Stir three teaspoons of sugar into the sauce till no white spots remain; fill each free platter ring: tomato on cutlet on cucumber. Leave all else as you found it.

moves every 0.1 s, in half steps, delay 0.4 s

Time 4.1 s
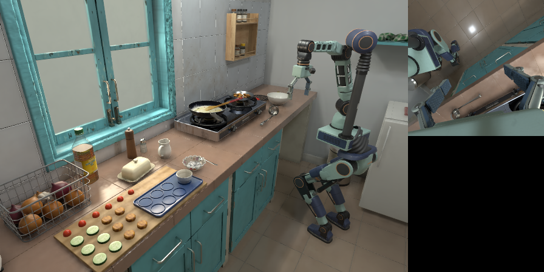C525 R635611624500600500418500443138e708556671

hold
R500496500
R500484500e500484500
R500468500e500466500
R500454500e500458500
R500450500e497458500
R500454500e497460500
R500456500e500460500
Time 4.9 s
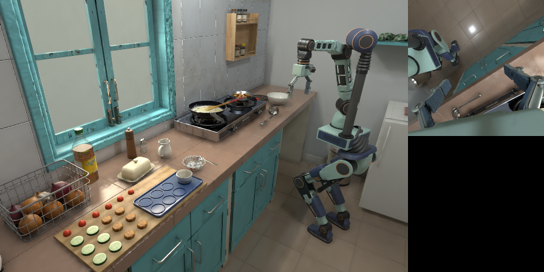C525 R635608624500600500418500443138e708555671

R500462500e500460500
R500462500e500460500
R500462500e500460500
R500466500e503458500
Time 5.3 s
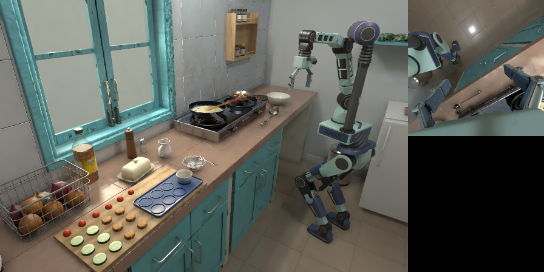C525 R635598624500600500418500443138e708546671

R500480500e503464500
R500492500
hold
hold
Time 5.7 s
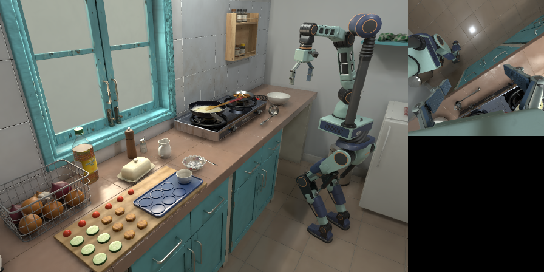C525 R635589624500600500418500443138e708537671

hold
hold
hold
Re495502506
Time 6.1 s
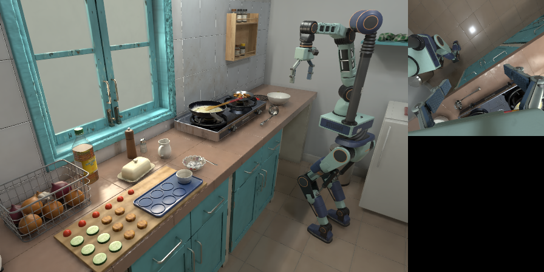C525 R635587624500600500418500443138e708532671

hold
Re491502512
hold
hold
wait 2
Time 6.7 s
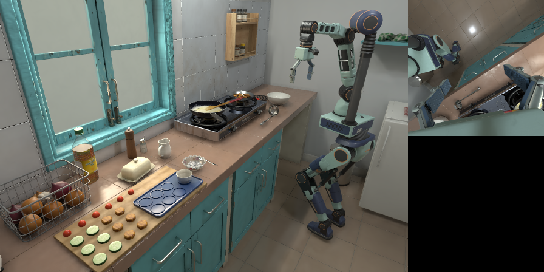C525 R635587624500600500418500443138e707533672

hold
B500502501
B499505502
B499508502
B499509503
B499511504
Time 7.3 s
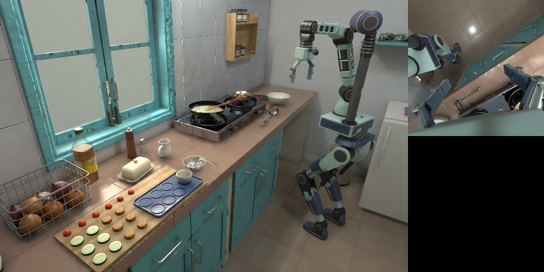C525 R635587624500600500418500443138e706533673

B498513504
B498515505
B498518506
B498520506
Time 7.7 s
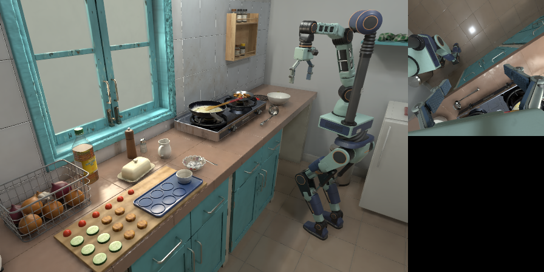C525 R634587621500600500418500443138e704533671

B498521507
B497523508
B497525508
B497527509
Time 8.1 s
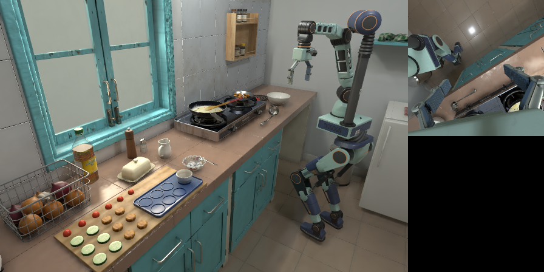C525 R629587614500600500419500441138e697533664

B496528509
B496529510
B496530510
B496532511
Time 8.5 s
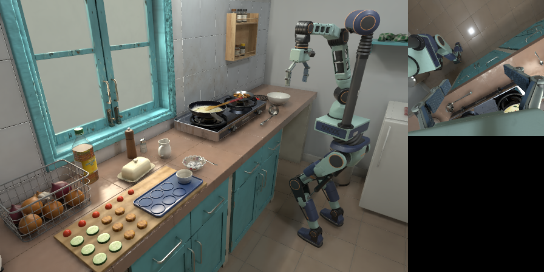C525 R622587604500600500421500439138e689533656

B496534511
B496535511
B496536512
B495536512
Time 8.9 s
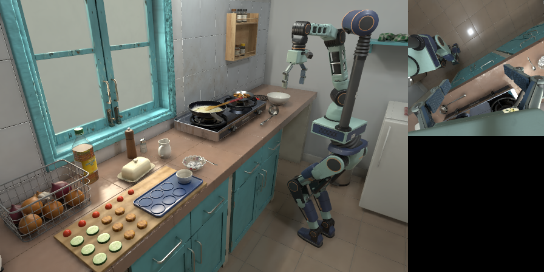C525 R615587594500600500422500437138e682533649

B495537512
B495538513
B495539513
B495540513
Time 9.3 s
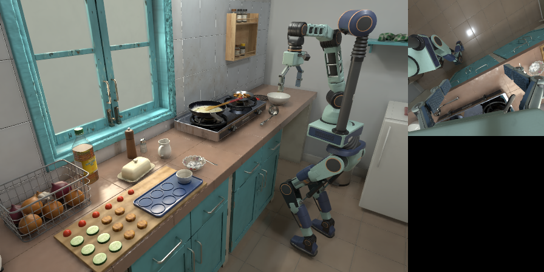C525 R606587579500600500424500434138e671533636

B495540513
B495540513
B495540513
B495540514
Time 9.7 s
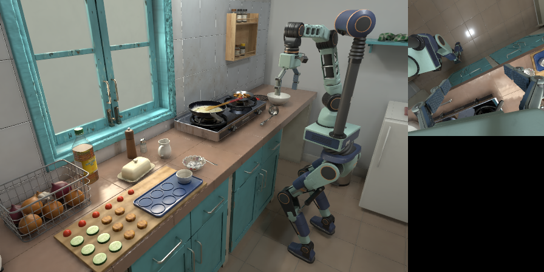C525 R597587563500600500427500432138e660533622

B495540514
B495540513
B495539512
B495538513
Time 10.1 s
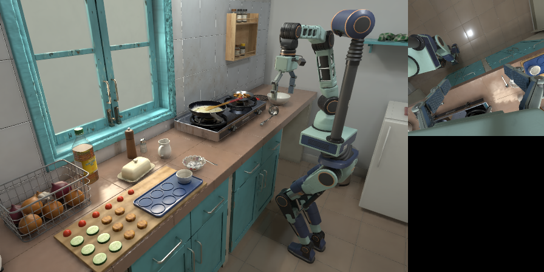C525 R588587545500600500430500429138e649533607

B495538513
B495538512
B496537512
B496536512
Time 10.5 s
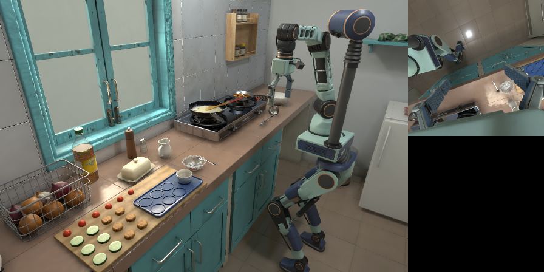C525 R580587527500600500433500426138e638533592

B496535512
B495534511
B496532511
B496531510
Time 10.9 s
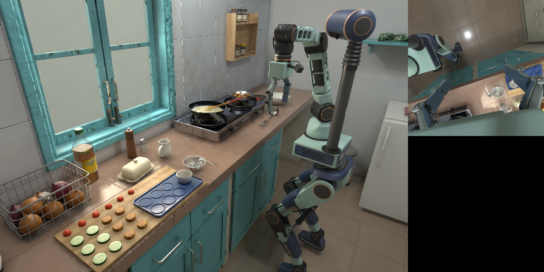C525 R573587510500600500436500423138e628533577

B496530510
B496528509
B497526509
B497525508
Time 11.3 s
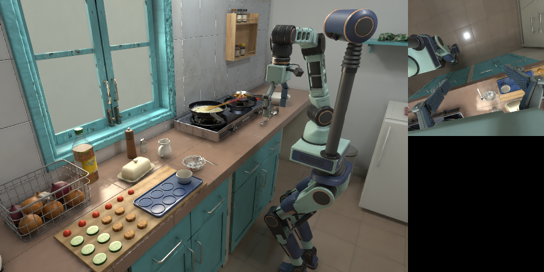C525 R568587494500600500438500421138e620533563

B498523508
B498521507
B498519506
B497517505
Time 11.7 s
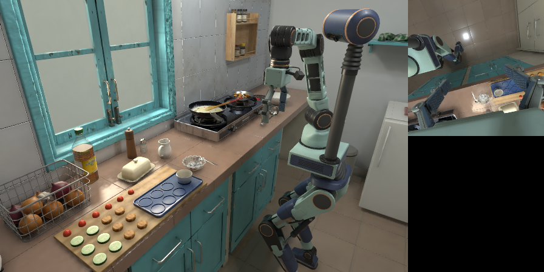C525 R563587481500600500441500419138e614533551

B498515505
B498513505
B499511504
B499509503
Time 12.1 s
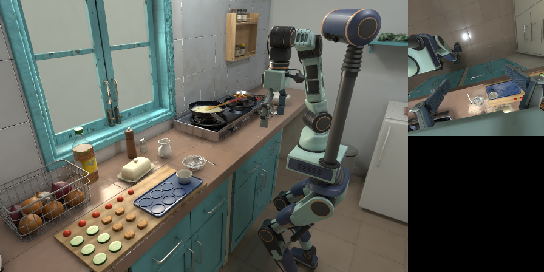C525 R560587471500600500442500418138e609533542

B499507502
B499505501
hold
hold
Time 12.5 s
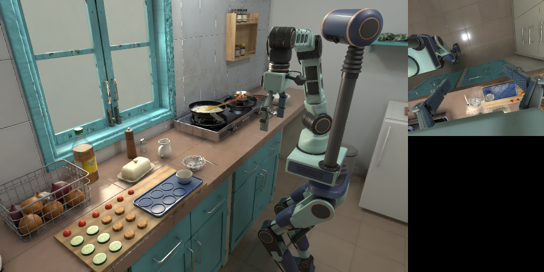C525 R558587465500600500444500417138e607533537

hold
R496504511500490497460
R490508527500478497460
R481516552501458494460
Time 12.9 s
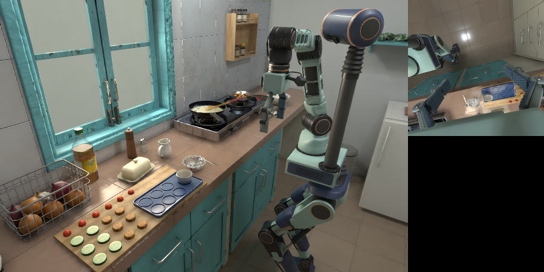C525 R558587462500600500444500417138e606533534

R475522571501438492460
R467530589503424488460
R462534600504414485460
R461536606505410486460
